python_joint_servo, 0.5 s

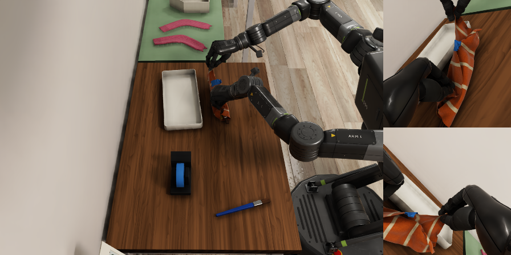R joints 118 73 -117 103 38 -17 53, 624 -348 122, 55 8 -83, 79 28 55, 0, tips 16 42 125, 25 49 125, 5 48 126, -10 43 56, -22 42 51. L joints 93 -8 -88 61 56 -52 48, 595 -214 30, 5 -14 -99, -84 52 -12, 0, tips 14 -45 124, 23 -50 126, 3 -46 124, -10 -43 56, -22 -42 51. Torso joints 183. Base. Camera 746 867 1078, -2 -68 -74, -100 5 -1
right.servo_j([2.052, 1.276, -2.036, 1.801, 0.670, -0.288, 0.922])
right.gripper.move(0.000)
right.move_thumb(0.016, 0.042, 0.125)
right.move_index(0.025, 0.049, 0.125)
right.move_middle(0.005, 0.048, 0.126)
right.move_ring(-0.010, 0.043, 0.056)
right.move_little(-0.022, 0.042, 0.051)
left.servo_j([1.619, -0.139, -1.542, 1.064, 0.982, -0.914, 0.840])
left.gripper.move(0.000)
left.move_thumb(0.014, -0.045, 0.124)
left.move_index(0.023, -0.050, 0.126)
left.move_middle(0.003, -0.046, 0.124)
left.move_ring(-0.010, -0.043, 0.056)
left.move_little(-0.022, -0.042, 0.051)
torso.move(0.183)
base.move(0.000, 0.000, 0.000)

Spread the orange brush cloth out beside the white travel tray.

right.servo_j([2.059, 1.278, -2.039, 1.803, 0.677, -0.290, 0.915])
right.move_thumb(0.017, 0.064, 0.114)
right.move_index(0.021, 0.038, 0.120)
right.move_middle(0.005, 0.036, 0.119)
right.move_little(-0.021, 0.041, 0.051)
left.servo_j([1.632, -0.122, -1.528, 1.075, 1.001, -0.926, 0.823])
left.move_thumb(0.018, -0.066, 0.114)
left.move_index(0.020, -0.038, 0.121)
left.move_middle(0.005, -0.038, 0.120)
left.move_ring(-0.011, -0.042, 0.056)
